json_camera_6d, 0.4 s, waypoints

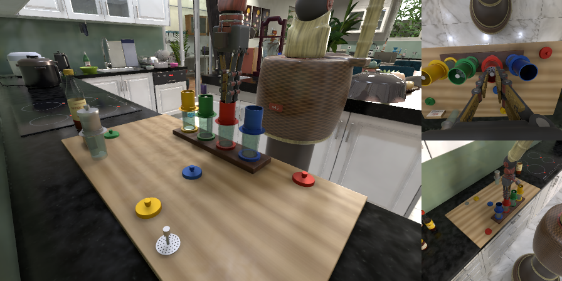R 51 -137 606, -1 90 43, 69 32 -64, 19. Camera 341, 1 -90 -43
{"arm": {"position": [0.051, -0.137, 0.606], "rotation": [0.719, -0.294, 0.629, 0.695, 0.319, -0.645], "gripper": 0.019}}

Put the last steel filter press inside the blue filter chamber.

{"arm": {"position": [0.051, -0.140, 0.605], "rotation": [0.719, -0.293, 0.630, 0.695, 0.315, -0.646], "gripper": 0.019}}
